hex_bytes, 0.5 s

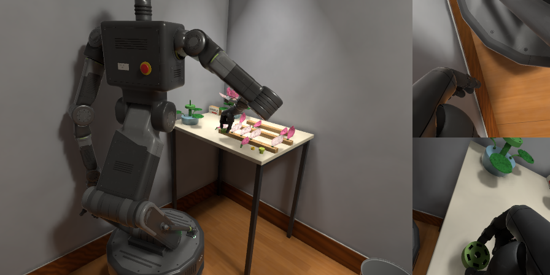R 110 434 1235, -15 99 -9, -51 0 86, 21, tips 15 21 124, 15 70 126, 7 44 68, -10 40 60, -21 40 55. L -564 841 1033, -34 73 -59, -24 -67 -70, 96, tips 15 12 123, 21 -106 124, 4 -106 125, -13 -107 122, -28 -104 102. Base. Camera 1256, 1 36 93, 100 -3 0

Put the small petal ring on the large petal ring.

8C7CCA58284081468EF0780080080080080080080180D7C180280A7DC7F98117D5800800800800800800000800800800800800800800800800800800800800800800800800800
